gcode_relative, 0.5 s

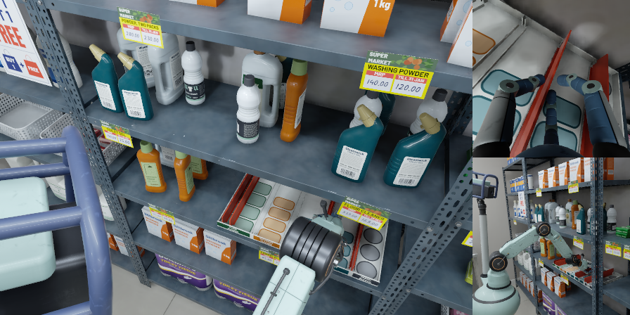R 733 -72 52, 83 9 -56, 5 -100 -8, 23, tips 0 -20 147, 16 10 146, -17 10 147. Base. Camera -85 -71 1071, 66 30 -69, 41 -91 0

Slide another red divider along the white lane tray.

G91 G1 X-23.5 Y13.9 Z41.6 A-4.4 B-0.4 C-2.8 S23.5
